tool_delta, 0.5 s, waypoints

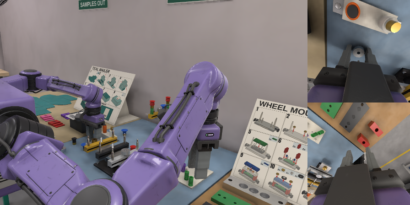R 117 305 518, 0 100 0, 17 0 -98, 38. L -251 462 998, 0 100 0, 80 0 -60, 40. Base. Camera 477, 1 27 96, 100 -4 0

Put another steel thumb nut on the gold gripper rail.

R500500500 L499503494500500498460 B500500500
